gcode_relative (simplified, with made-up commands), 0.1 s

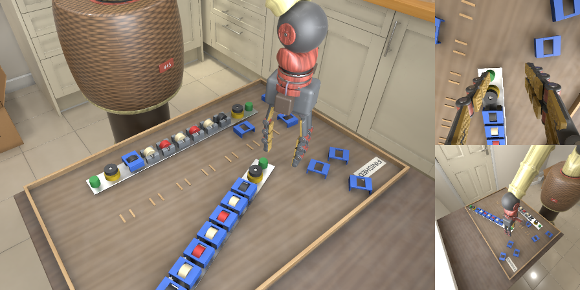R 693 -122 77, -1 0 -100, 99 14 -1, 59. Base. Camera 940 -641 599, -48 57 -67, 78 63 -2

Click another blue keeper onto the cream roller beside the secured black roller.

G91 G1 X16.1 Y11.9 Z-2.5 A-0.3 B0.6 C1.5 S59.2
